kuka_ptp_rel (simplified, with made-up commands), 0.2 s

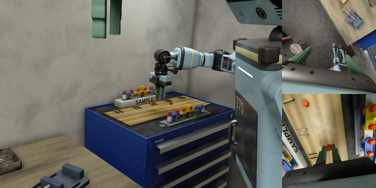R joints 59 84 -50 104 -93 92 -29, 367 -510 1041, 1 0 -100, -74 67 0, 17. L joints -19 146 40 67 136 -106 16, 441 362 1399, 0 0 -100, 0 -100 0, 110. Torso joints 516. Base. Camera 330 850 1418, 9 -96 -26, -99 -11 6

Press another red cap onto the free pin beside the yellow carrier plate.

R: PTP_REL {A1 -3.58, A2 13.10, A3 -1.82, A4 11.00, A5 5.65, A6 -8.17, A7 0.88}
R: GRIP(0.0)
L: PTP_REL {A1 -0.17, A2 0.09, A3 0.00, A4 -0.25, A5 -0.01, A6 -0.02, A7 -0.13}
